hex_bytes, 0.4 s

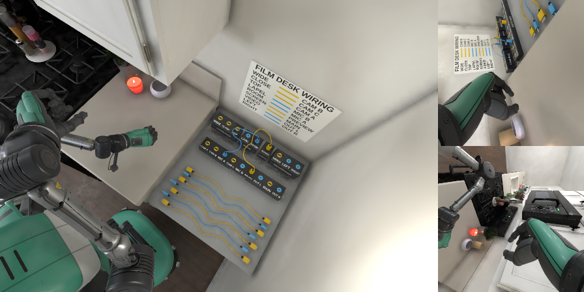R -279 446 238, 29 67 68, -92 -1 40, 10, tips 15 29 125, 15 65 125, 6 44 74, -10 40 66, -21 39 60. L -225 894 393, 8 67 74, -99 0 11, 10, tips 15 -29 124, 15 -64 125, 7 -44 74, -10 -40 66, -21 -39 60. Base. Camera 1028, 8 93 36, 100 -8 0

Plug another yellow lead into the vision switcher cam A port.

93C70B9BB7FB970A67E1D8007F280080C811801800800800800800800800800800800800800800800800E6E8008008008008008008008008008008008008008008007FE804801
